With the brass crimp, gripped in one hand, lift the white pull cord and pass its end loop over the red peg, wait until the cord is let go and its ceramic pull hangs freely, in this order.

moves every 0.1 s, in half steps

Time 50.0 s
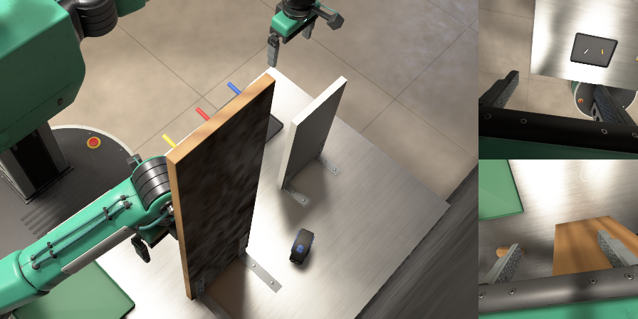C561 R478747345500600500570500572110e401731312 L540749463500600500431500428110e506735540

R497498499500500500494 L497498499
R496504509500498500500e501498502
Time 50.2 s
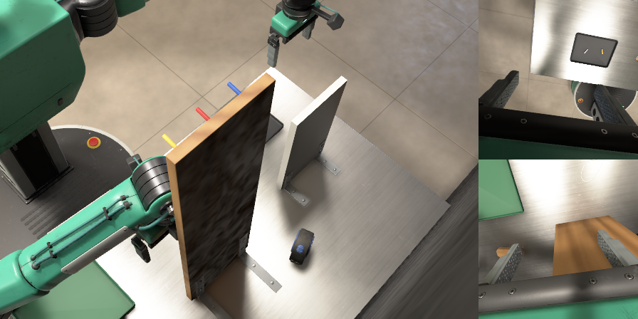C561 R478747345500600500570500572104e401731312 L540749463500600500431500428110e506735540

R494510525500494500482e497486499
R492522550500486500500e498474501
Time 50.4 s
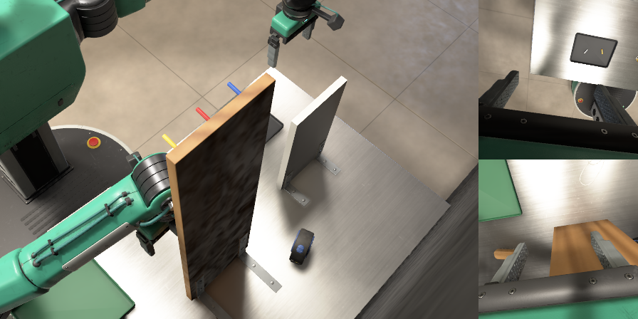C561 R478749349500600500567500574091e401730312 L540749463500600500431500428110e506735540

R486532575500480500486e500460504
R487546591500476500500e509452514
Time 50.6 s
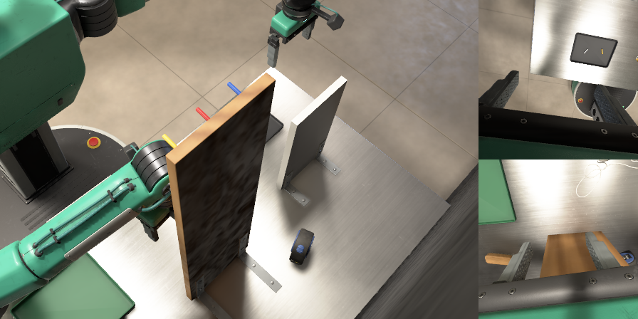C561 R477753358500600500561500579077e400726312 L540749463500600500431500428110e506735540

R494548594500472500487e521470522
R502554593500468500500e535504530
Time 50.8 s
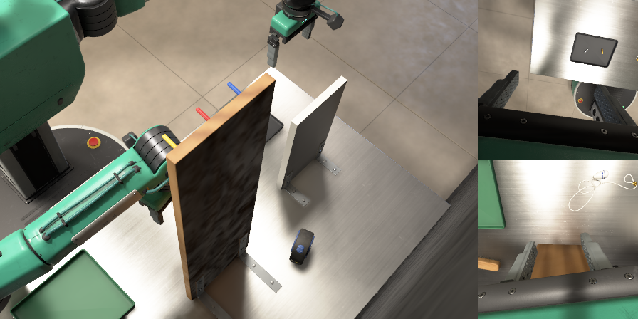C561 R477759368500600499552501585064e402722314 L540749463500600500431500428110e506735540

R513558591503466501488e549522540
R524560587503464501500
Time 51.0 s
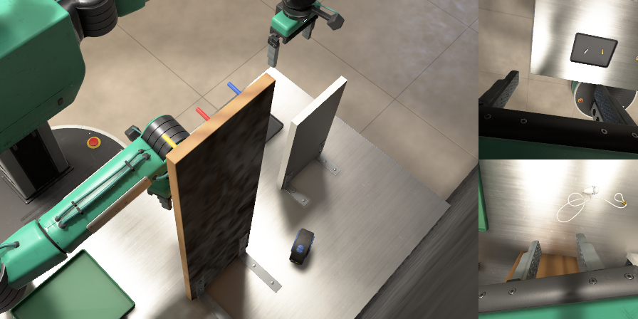C561 R479765377499600500541500591052e407724318 L540749463500600500431500428110e506735540

R533560581502462499489
R539562577501460497500
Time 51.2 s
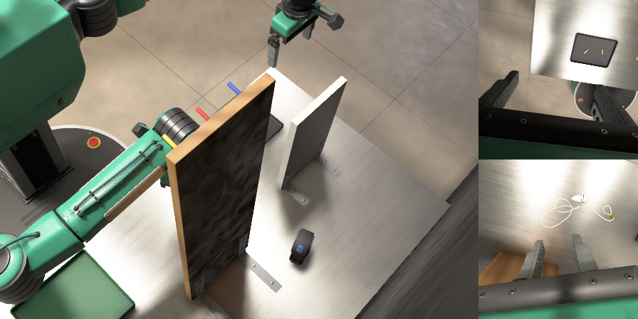C561 R483772386500600500528500596041e412727323 L540749463500600500431500428110e506735540

R543564575500460500488
R543564575500460500500
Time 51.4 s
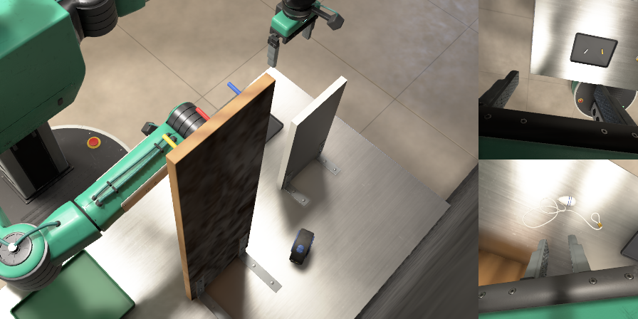C561 R488779393499600500513500599029e418731330 L540749463500600500431500428110e506735540

R544564574501460497489
R543562572501460497500
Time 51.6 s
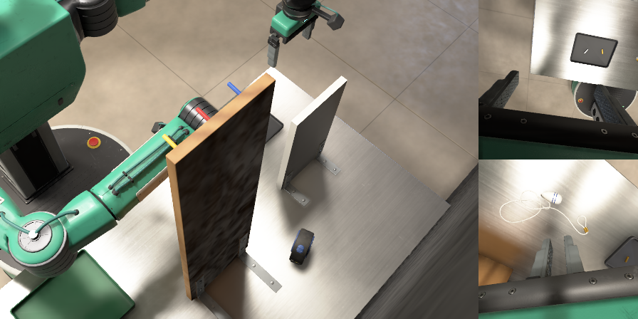C561 R493786401500600500498500600018e423735337 L540749463500600500431500428110e506735540

R542560570500462500496e540526574
R535550558500468500500 Le502502499
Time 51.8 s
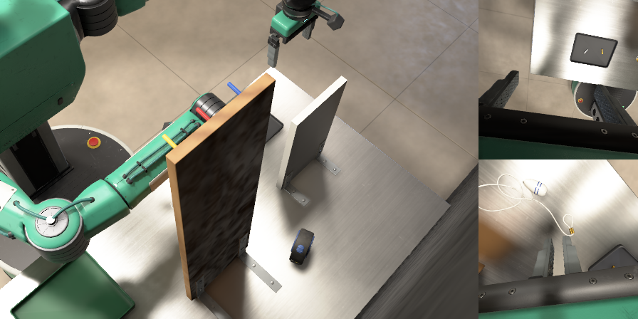C561 R497792409499600500485500599014e428738345 L540749463500600500431500428110e506734540

R524534542501478497500
R511518521501488497500
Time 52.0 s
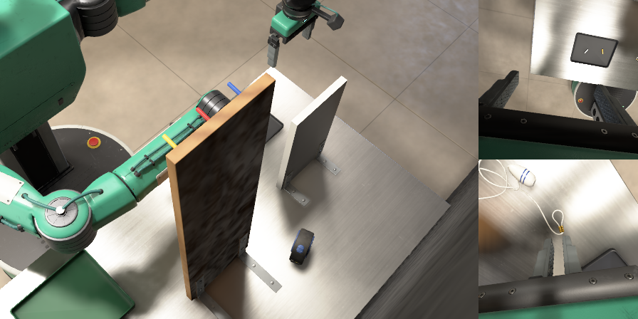C561 R499796413499600500478500598014e430741350 L540750463500600500431500428110e506735540

R504504507
hold
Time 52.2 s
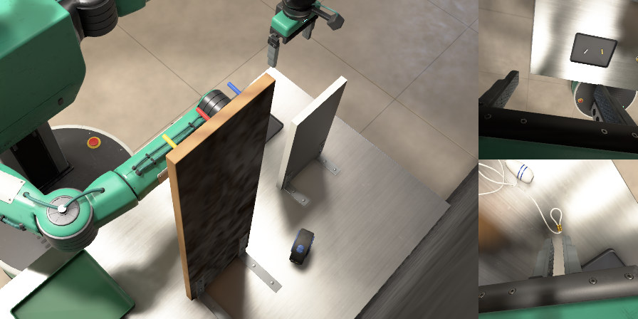C561 R500796413500600500477500597014e431741351 L540749463500600500431500428110e506735539

hold
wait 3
R496496500
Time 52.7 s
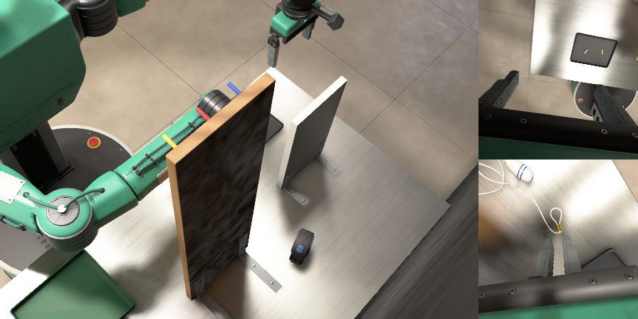C561 R500796413500600500477500597014e431741351 L540749463500600500431500428110e506735540

R496494500
hold
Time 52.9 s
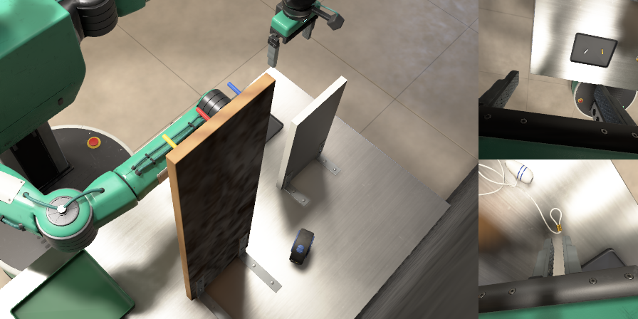C561 R500796413500600500477500597014e431741351 L540749463500600500431500428110e506735540

R497498499
hold
R497500499
R496504500501498494500
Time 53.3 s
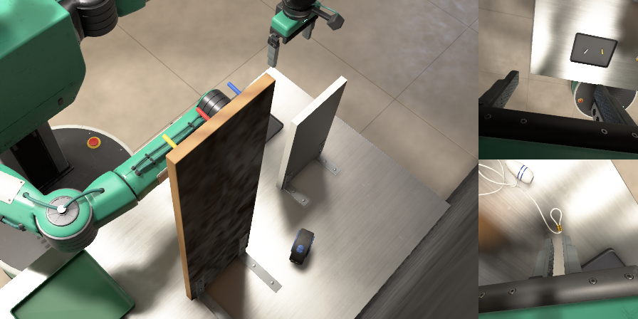C561 R500796413500600500477500597014e430741351 L540749463500600500431500428110e506735540

R493512500502498489500
R488522500504498483500
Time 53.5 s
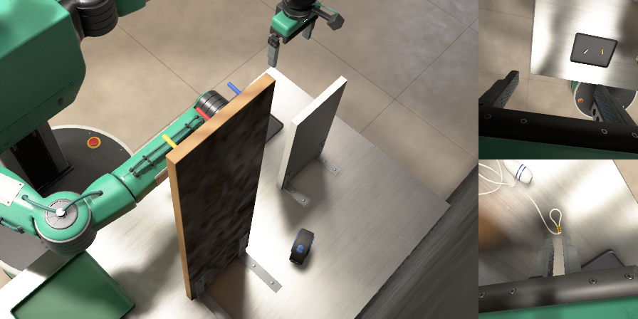C561 R499797413504600501476500597014e430742349 L540749463500600500431500428110e506735540

R487528501504498481500
R489526502503498486500
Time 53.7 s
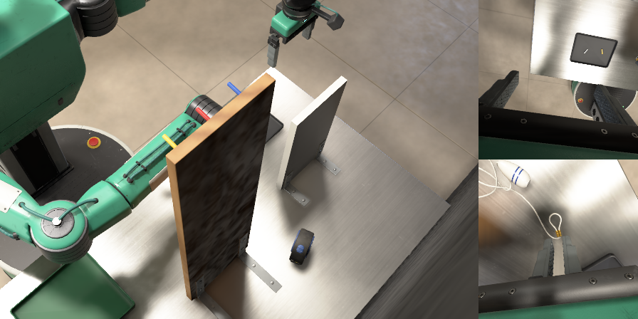C561 R498800413511599502476500597014e428744345 L540749463500600500431500428110e506735539

R497522502503500493500e496510493
R498518501
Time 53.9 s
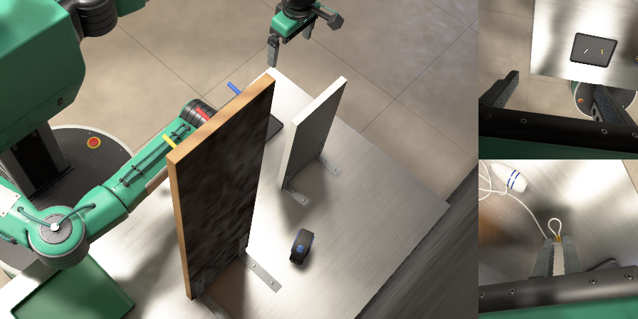C561 R498803413513599503476500597014e427745344 L540749463500600500431500428110e506735540

R497514499
R497506499
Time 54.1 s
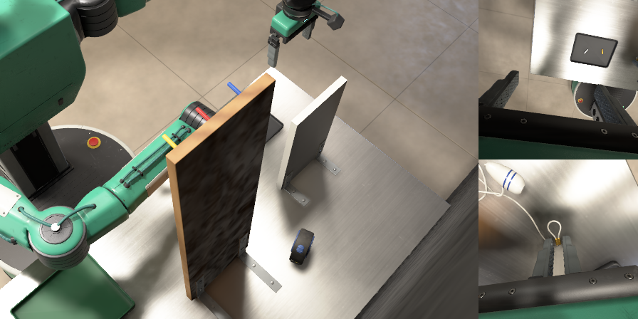C561 R498804413513599503476500597014e427746344 L540749463500600500431500428110e506735539

hold
hold
hold
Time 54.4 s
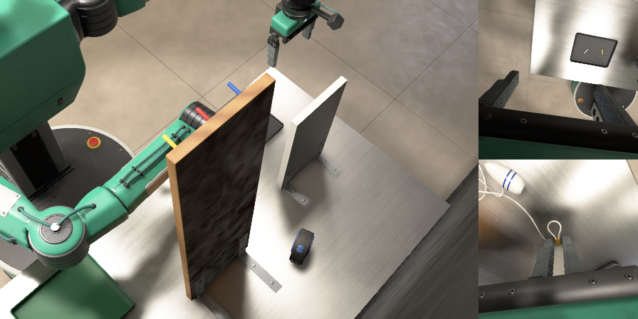C561 R498805413514599503476500597014e427746344 L540749463500600500431500428110e506735539

R497500499500500500486
hold
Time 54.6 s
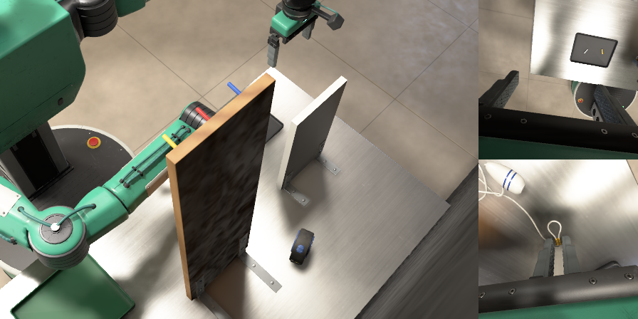C561 R498805413514599503476500597007e427746344 L540749463500600500431500428110e506735539

hold
hold
R497498499
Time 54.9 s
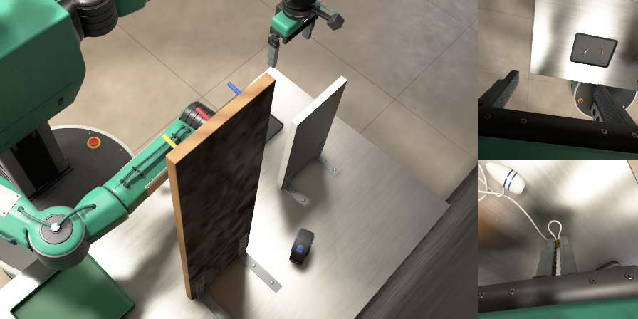C561 R498805413514599503476500597007e427746344 L540749463500600500431500428110e506735539

R498484501
R497466502
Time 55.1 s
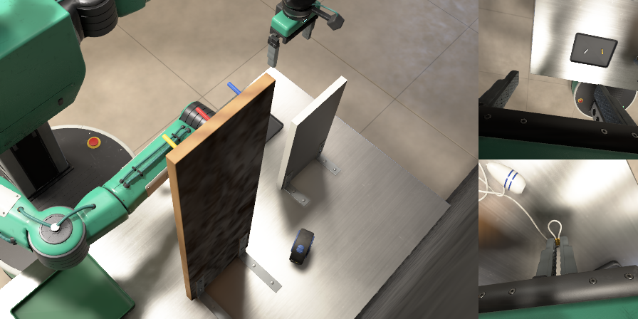C561 R498804413514599503476500597007e427745344 L540749463500600500431500428110e506735539

R496444500500498500500
R494430499497496499500
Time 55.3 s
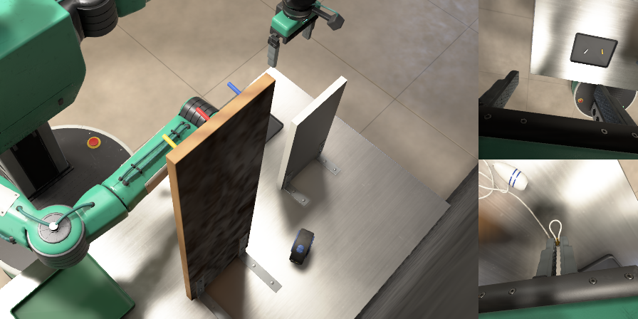C561 R498798413513599503475500597007e427743343 L540749463500600500431500428110e506735539

R493424497493486500500
R490424495486476500500
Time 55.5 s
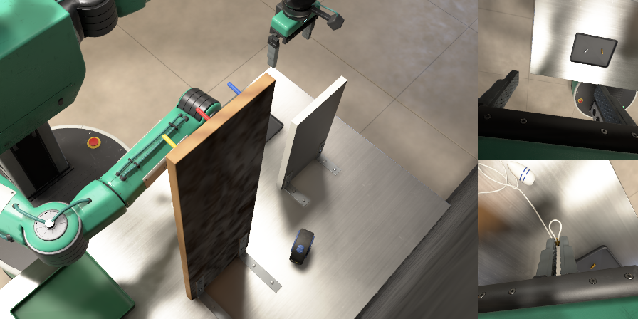C561 R497790413514599502471502596007e427738343 L540749463500600500431500428110e506735539

R485424491479464501500e506436513
R481420488472454501500e500426512
